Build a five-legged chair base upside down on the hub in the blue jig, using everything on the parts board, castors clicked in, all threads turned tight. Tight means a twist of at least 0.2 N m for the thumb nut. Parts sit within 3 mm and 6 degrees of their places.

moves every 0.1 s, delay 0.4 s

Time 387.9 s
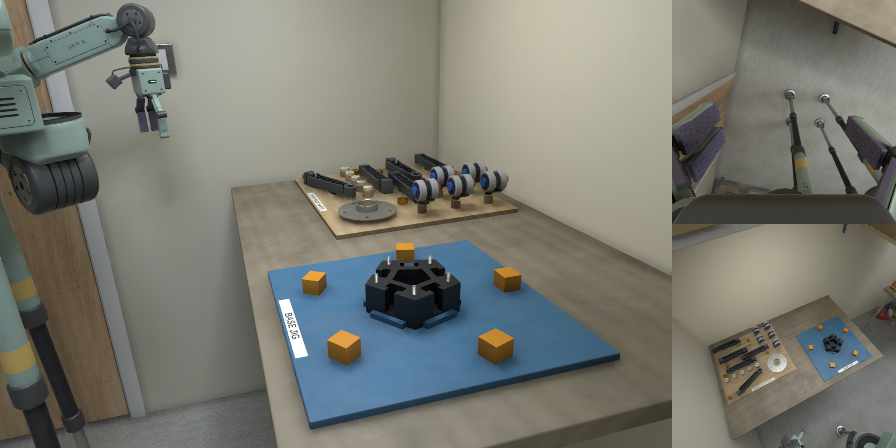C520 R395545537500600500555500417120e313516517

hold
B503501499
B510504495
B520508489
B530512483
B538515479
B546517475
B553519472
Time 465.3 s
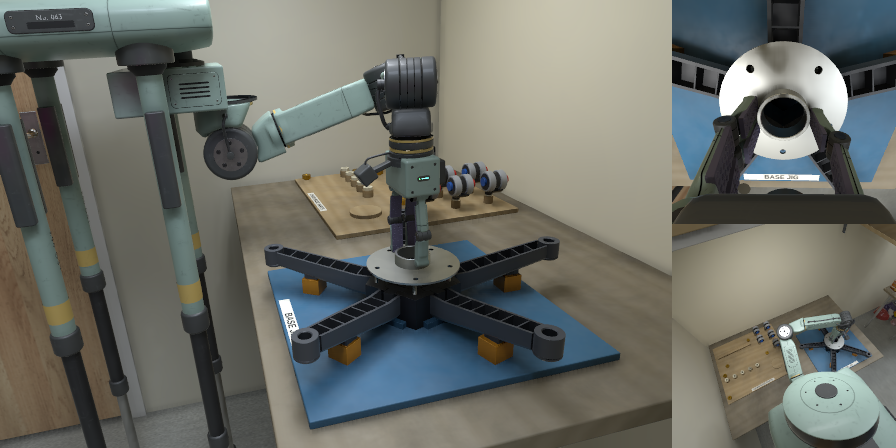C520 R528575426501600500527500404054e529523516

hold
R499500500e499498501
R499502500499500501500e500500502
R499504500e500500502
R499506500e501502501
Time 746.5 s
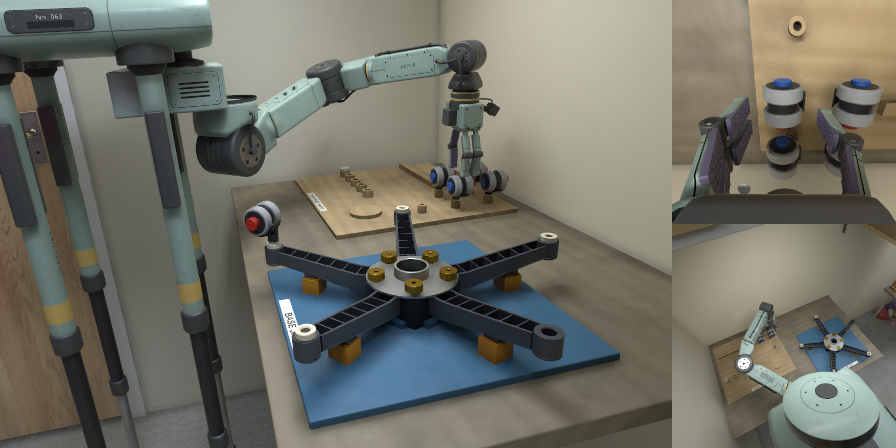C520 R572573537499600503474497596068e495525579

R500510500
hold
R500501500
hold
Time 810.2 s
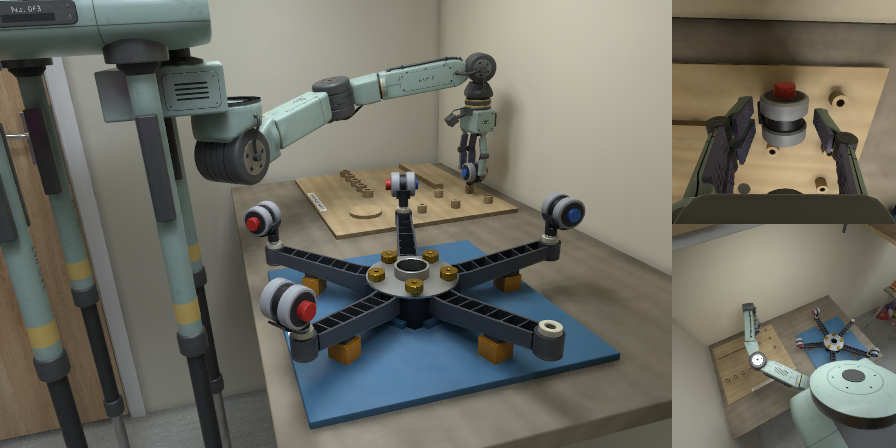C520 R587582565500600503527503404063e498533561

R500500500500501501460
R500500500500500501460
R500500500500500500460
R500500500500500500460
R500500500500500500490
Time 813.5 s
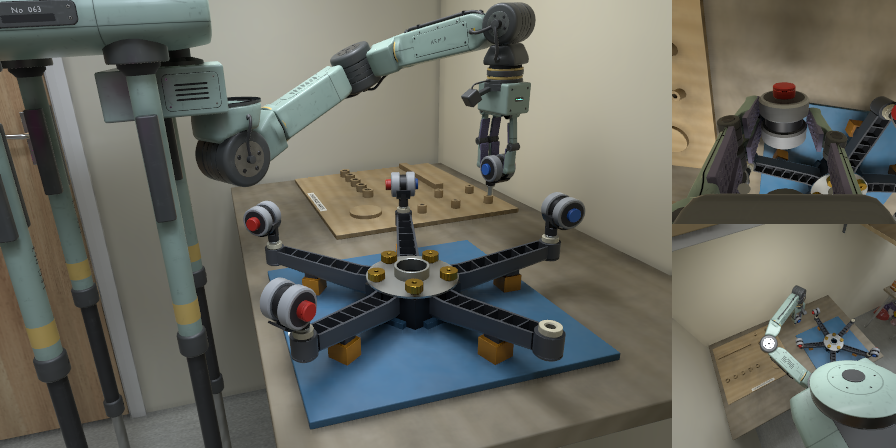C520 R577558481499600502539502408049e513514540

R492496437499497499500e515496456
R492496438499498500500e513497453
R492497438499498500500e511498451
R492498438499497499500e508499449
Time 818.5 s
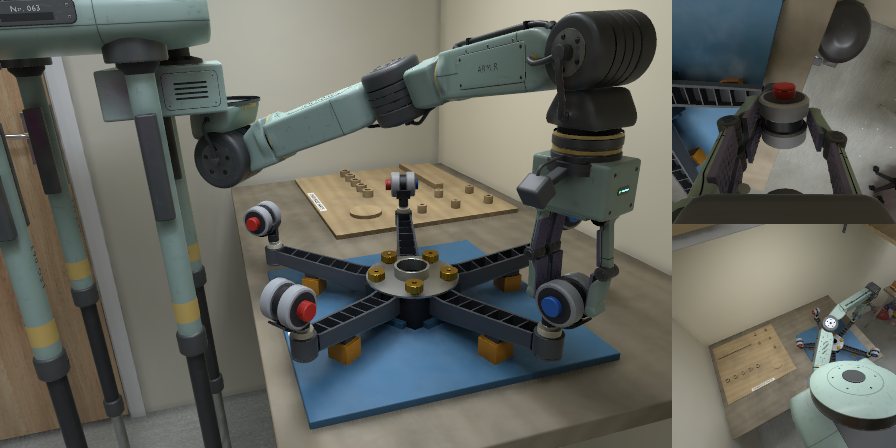C520 R563566370500600500552500415049e526520451

R500524500
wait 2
R500522500
R500519500
R500514500
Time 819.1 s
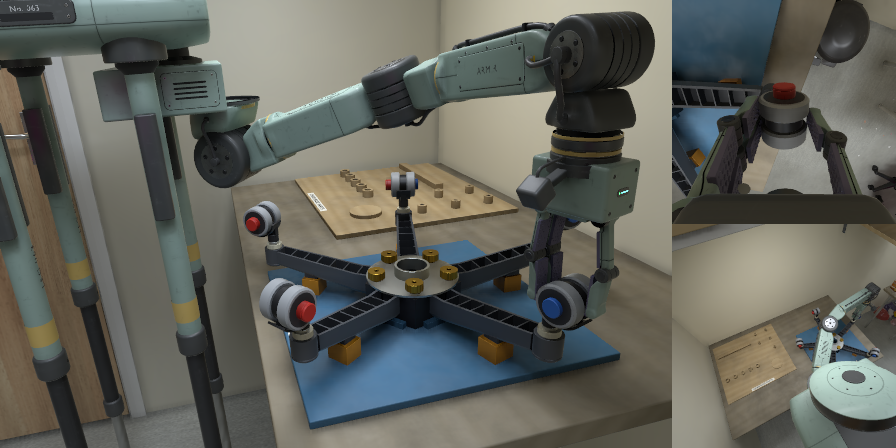C520 R563567370501600499552499415049e526521451

R500509500
R500505500
R500500500
R500498500
R500496500
R499495500
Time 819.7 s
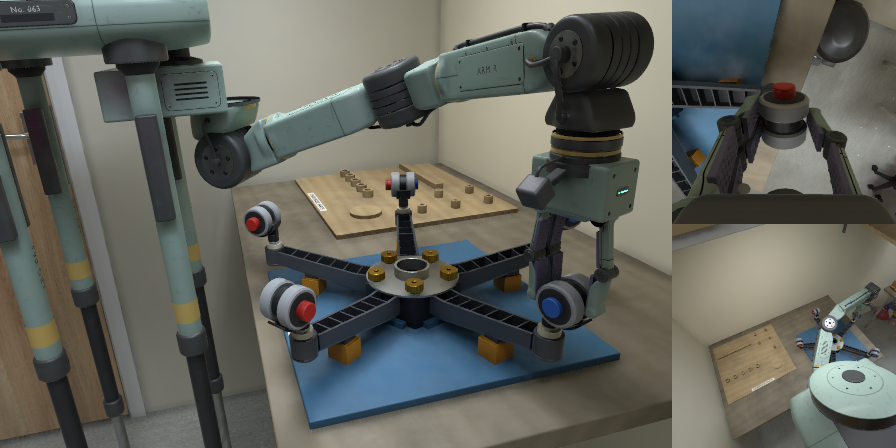C520 R563567370501600499552499415049e526521452

hold
hold
R500497500502499501523
R500498500
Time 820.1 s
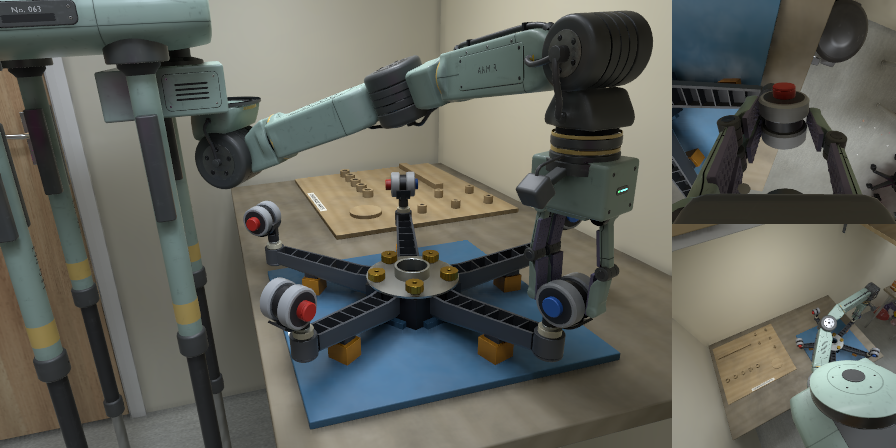C520 R563566370501600498552498415049e527520453

R500499500
R499501500
hold
hold
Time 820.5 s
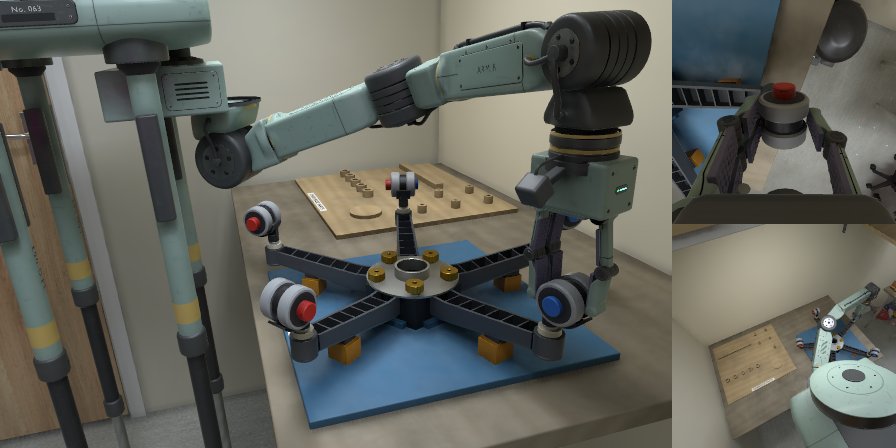C520 R563566370501600498553498415051e527520453

hold
hold
R500497500
R500492500
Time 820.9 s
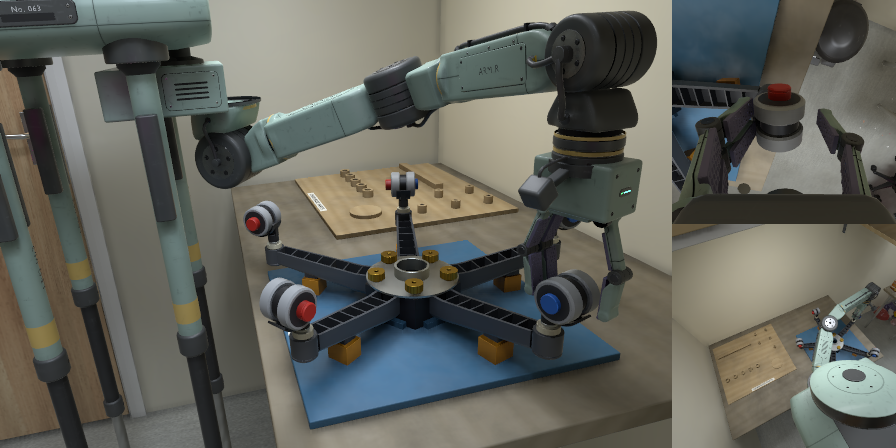C520 R563567370500600499553499415071e526521451

R499484501
R498478502500501500500e494487499
R492473509500504500500
R484470517500507500500
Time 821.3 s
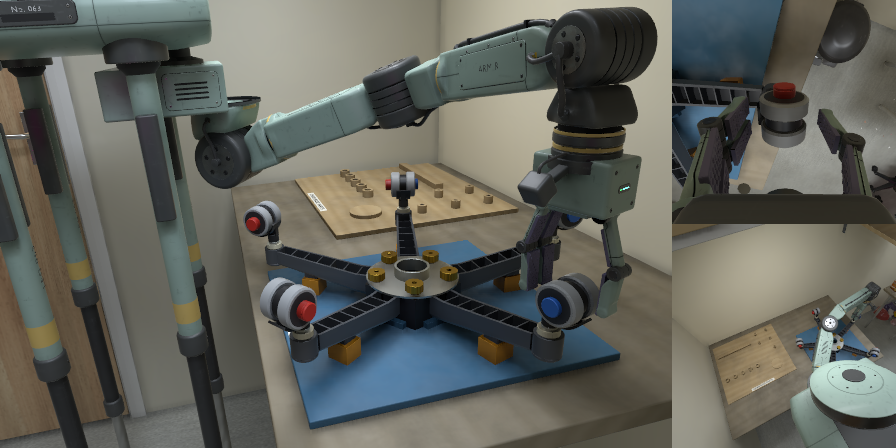C520 R563565370500600500553500415072e526520451

R475473527500511500500
R467476536500514500500e506478549
R461478542500516501500e507487551
R457478545500518501500e507495551
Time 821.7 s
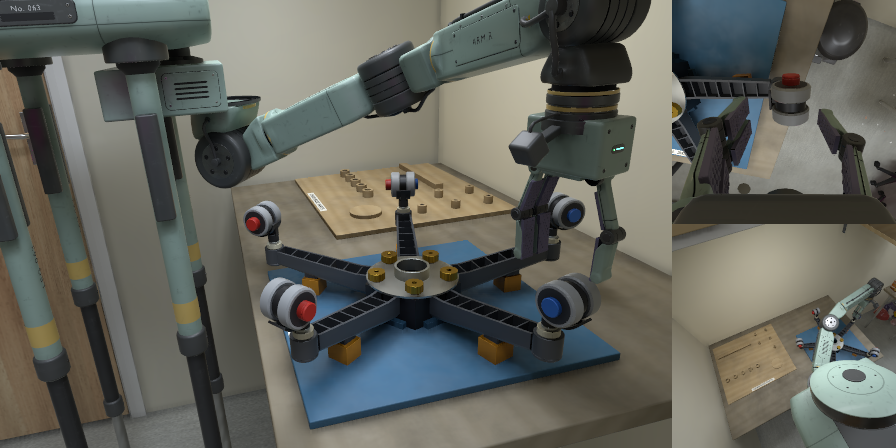C520 R560555373500600500549500413072e525515452

R458481546501519501500e503495547
R457482547501519501500e499493546
R457483547501519501500e497495543
R456484547501519502500e496497541
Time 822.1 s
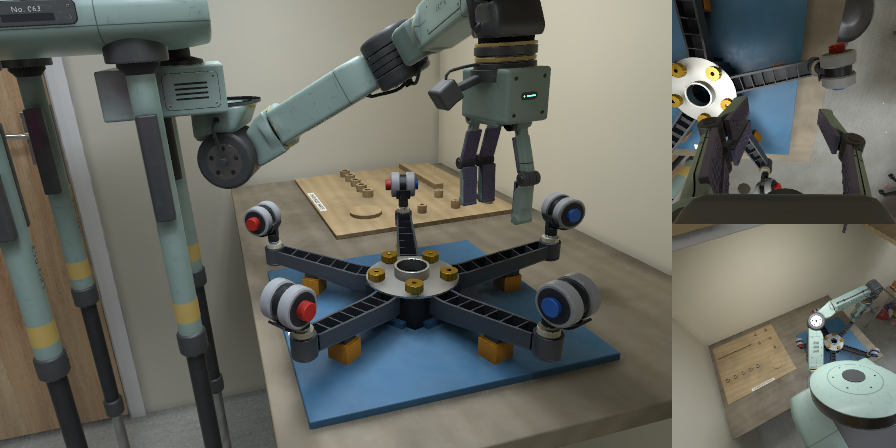C520 R545544389501600499529499404072e527507472

R456486547501519502500
R456487547501519501500
R455489547501519501500
R456490547501519502500e491501534
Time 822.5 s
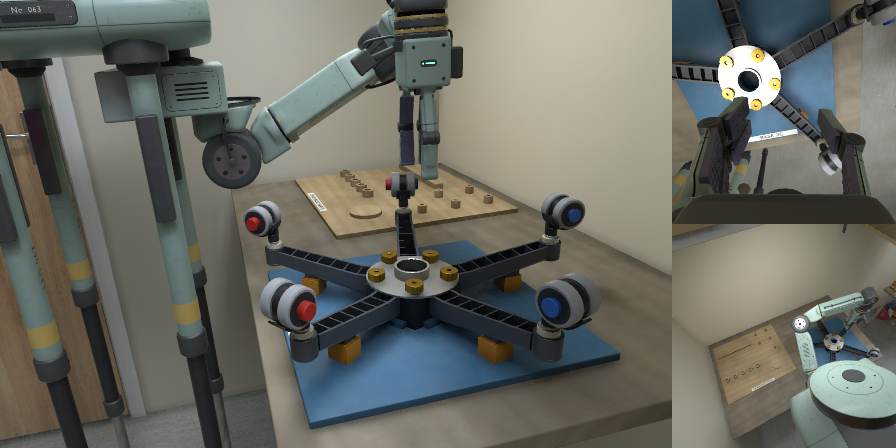C520 R526536409501600499501499400072e527505493

R460492543501517502500
R465493538501515501500
R476496526501511501500
R486498516501507501500
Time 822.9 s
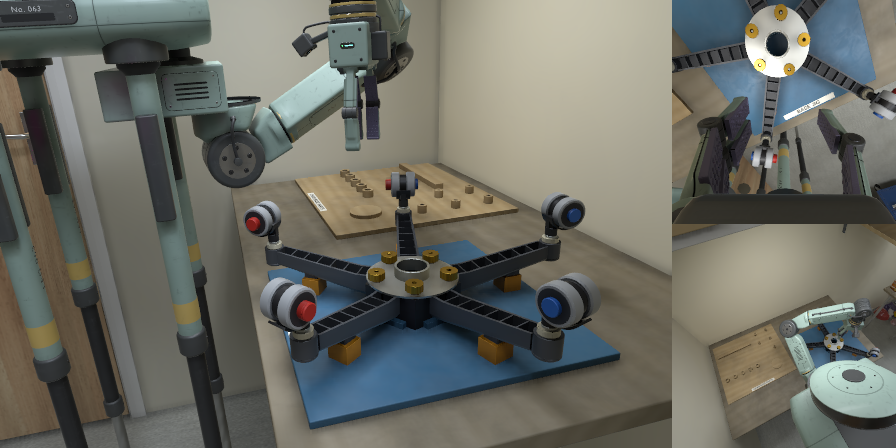C520 R507531429501600499472499404072e525506509

R493499507
hold
R499500500501500501500
hold
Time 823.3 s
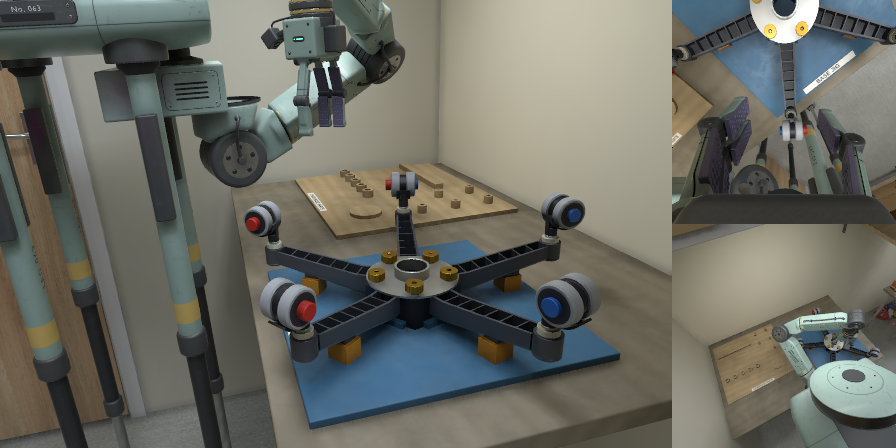C520 R494528443501600499454499411072e522507519

hold
hold
hold
hold
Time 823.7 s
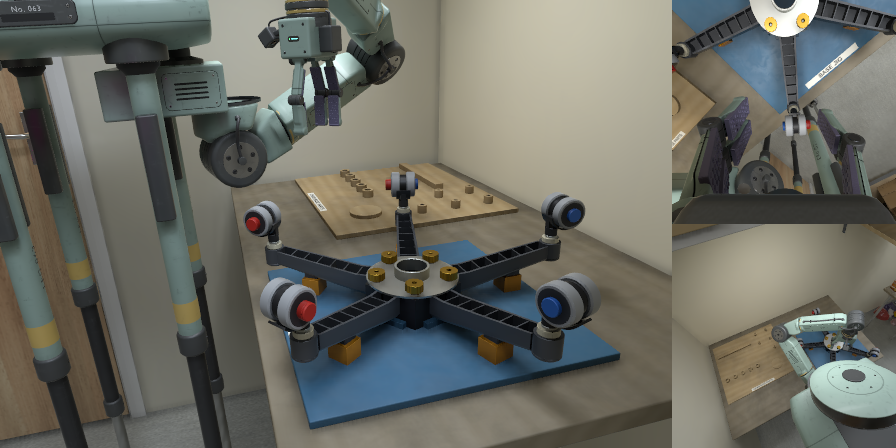C520 R492528444500600500453500412072e522508520

hold
hold
hold
hold
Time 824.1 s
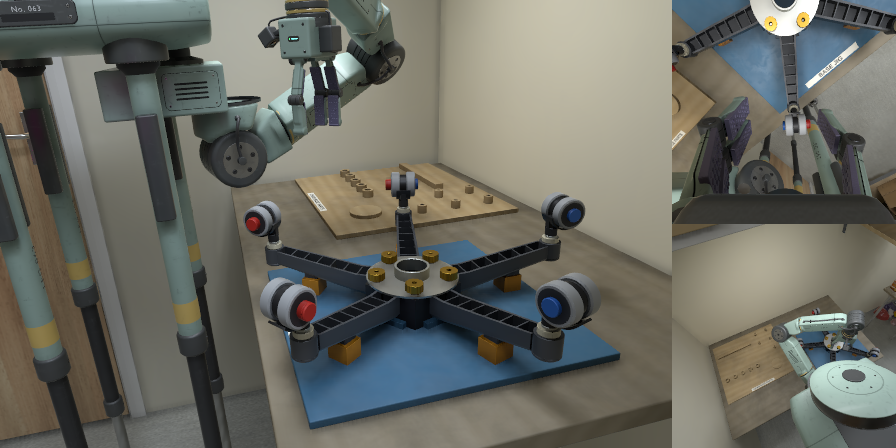C520 R492528444500600500453500412072e522507520

hold
hold
hold
hold
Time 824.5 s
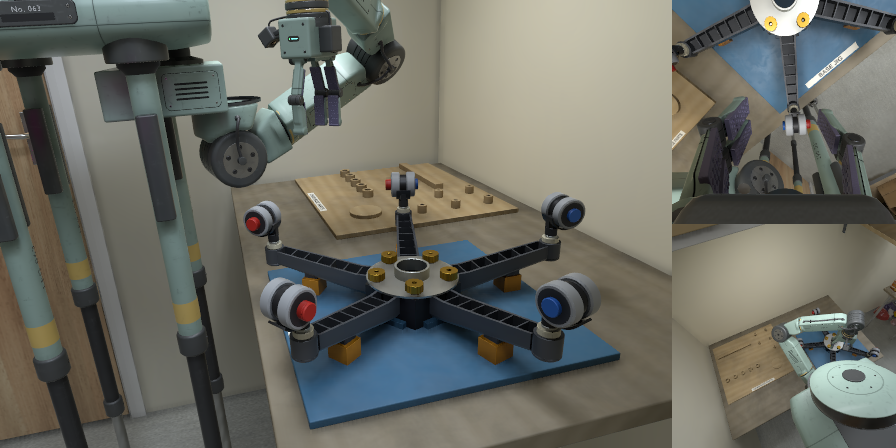C520 R492528444500600500453500412072e522507520

done
